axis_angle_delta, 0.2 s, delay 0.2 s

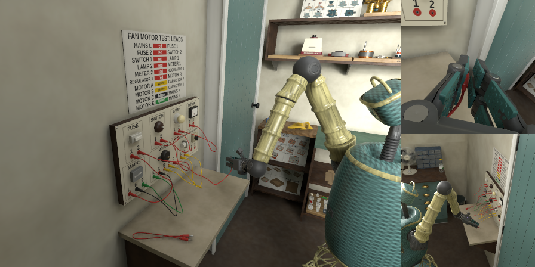R 641 -240 921, 53 -79 -31, -84 -53 -10, 11. Base. Camera 617 921 1500, 15 -93 -34, -99 -17 2

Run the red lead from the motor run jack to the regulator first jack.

position: 5.0 -2.1 2.9; rotation: 0.09 -0.13 0.99 28.8; gripper: 0.0
base: 0.0 0.0 0.0
